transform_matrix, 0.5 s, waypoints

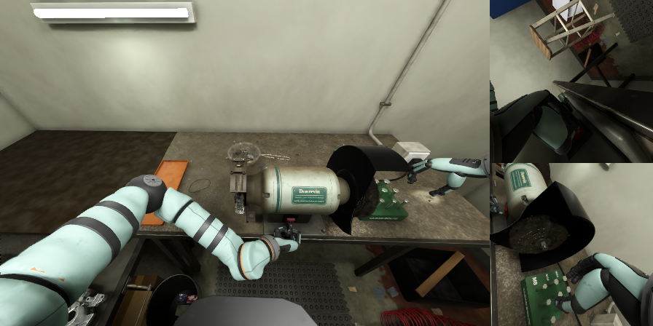R 391 -462 210, 5 -4 -100, 86 52 2, 34, tips 13 16 104, 17 63 106, 3 63 105. L 357 -136 36, 92 -29 -26, 34 92 17, 0, tips 18 -37 67, 15 -41 105, 5 -36 63. Base. Head 2 40. Camera 103 0 550, 73 2 -68, 3 -100 0
right matrix: -0.516 0.855 0.049 0.391 0.855 0.518 -0.042 -0.462 -0.061 0.021 -0.998 0.210; gripper: 0.034; thumb: 0.013 0.016 0.104; index: 0.017 0.063 0.106; middle: 0.003 0.063 0.105
left matrix: -0.185 0.340 0.922 0.357 0.247 0.924 -0.292 -0.136 -0.951 0.174 -0.255 0.036; gripper: 0.000; thumb: 0.018 -0.037 0.067; index: 0.015 -0.041 0.105; middle: 0.005 -0.036 0.063
base: 0.000 0.000 0.000
head: 0.031 0.699

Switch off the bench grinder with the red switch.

right matrix: -0.516 0.856 0.037 0.393 0.855 0.517 -0.032 -0.462 -0.047 0.015 -0.999 0.209; gripper: 0.035; index: 0.017 0.063 0.105
left matrix: -0.180 0.340 0.923 0.328 0.240 0.925 -0.294 -0.136 -0.954 0.169 -0.248 0.043; thumb: 0.017 -0.037 0.067; index: 0.015 -0.040 0.105; middle: 0.005 -0.037 0.063
head: 0.025 0.701
